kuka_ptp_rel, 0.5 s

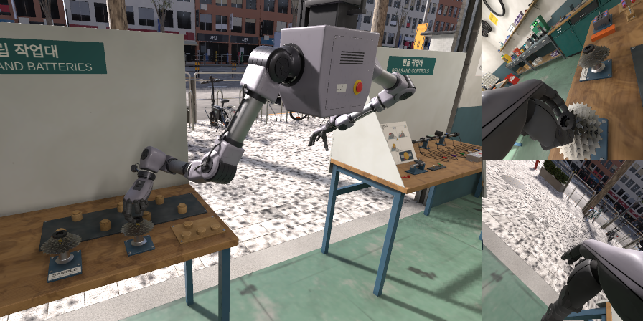R joints -44 74 109 23 -23 53, 371 -509 202, 0 0 -100, 100 0 0, 96, tips 15 -12 123, 26 105 124, 5 106 125, -16 106 122, -40 102 103. L joints 4 25 77 -9 -102 115, 341 558 117, -5 1 -100, 54 -84 -3, 33, tips 15 -23 124, 23 -71 125, 5 -71 125, -11 -40 60, -27 -38 54. Torso joints 658. Base. Camera -620 846 666, 74 -59 -33, -62 -79 3

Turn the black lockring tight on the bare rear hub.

R: PTP_REL {A1 -0.69, A2 0.70, A3 -0.19, A4 -1.12, A5 0.65, A6 1.69}
L: PTP_REL {A1 -0.05, A2 -0.12, A3 -0.24, A4 -0.08, A5 0.26, A6 0.08}
L: GRIP(8.9)
L: SET_thumb({thumb_x 2.8, thumb_y -25.4, thumb_z -13.3})
L: SET_index({index_x -1.2, index_y 12.2, index_z -4.3})
L: SET_middle({middle_x 0.0, middle_y 12.5, middle_z -5.1})
L: SET_ring({ring_x -0.1, ring_y -1.8, ring_z -2.5})
L: SET_little({little_x -0.3, little_y -2.1, little_z -3.2})
